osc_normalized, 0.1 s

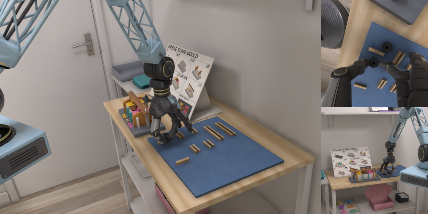R 569 -248 49, 0 0 -100, 98 -17 0, 23, tips 0 -27 176, 30 101 174, 0 20 178, -30 102 174. Camera -215 -858 633, 71 57 -42, 58 -81 -11

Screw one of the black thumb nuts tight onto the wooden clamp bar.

[0.008, 0.024, 0.127, -0.001, 0.001, 0.028, 0.89, 0.000, 0.000, 0.000, 0.000, 0.000, 0.000, 0.000, 0.000, 0.000, 0.000, 0.000, 0.000]
